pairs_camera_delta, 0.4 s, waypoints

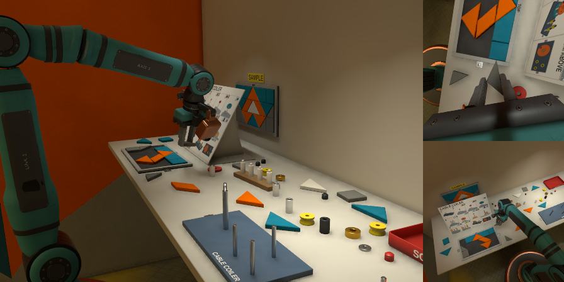R -89 2 1326, -21 88 43, 70 -18 69, 29. Camera 389, -3 -98 -22

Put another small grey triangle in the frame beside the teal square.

position x=-89 y=+43 z=+42 rotation rx=-0.5 ry=-20.6 rz=-4.2 grip=-5
